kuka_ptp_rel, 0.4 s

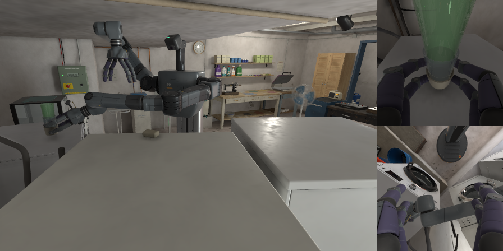R joints 16 136 15 115 -36 95 118, 379 -235 1538, 0 0 -100, 0 100 0, 151, tips 22 -87 176, 22 87 176, -22 87 176, -22 -87 176. L joints 82 -16 -85 59 -142 33 -44, 642 -502 1300, 57 -73 -37, -79 -62 0, 49, tips 22 34 175, 22 -34 175, -22 -35 176, -22 36 176. Torso joints 871. Camera 1338 590 1655, -88 -36 -31, -38 92 1

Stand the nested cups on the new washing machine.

R: PTP_REL {A1 0.24, A2 -0.27, A3 -0.26, A4 0.04, A5 -0.19, A6 0.12, A7 -0.10}
L: PTP_REL {A1 -0.06, A2 -0.44, A3 -0.06, A4 -0.60, A5 0.03, A6 -0.14, A7 -0.15}
L: GRIP(34.6)
L: SET_thumb({thumb_x 0.0, thumb_y 4.9, thumb_z 1.4})
L: SET_index({index_x 0.0, index_y -7.1, index_z 1.8})
L: SET_middle({middle_x 0.0, middle_y -7.8, middle_z 2.0})
L: SET_ring({ring_x 0.0, ring_y 7.4, ring_z 1.6})
